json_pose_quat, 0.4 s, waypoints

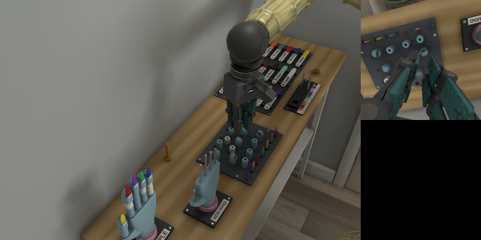R 516 215 149, -1 0 -100, 29 96 0, 16. Camera 106 793 791, 55 -50 -67, -70 -72 -3
{"arm": {"position": [0.516, 0.215, 0.149], "rotation": [0.004, -0.149, -0.989, 0.001], "gripper": 0.016}}

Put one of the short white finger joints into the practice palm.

{"arm": {"position": [0.500, 0.287, 0.191], "rotation": [0.004, -0.394, -0.919, -0.002], "gripper": 0.000}}
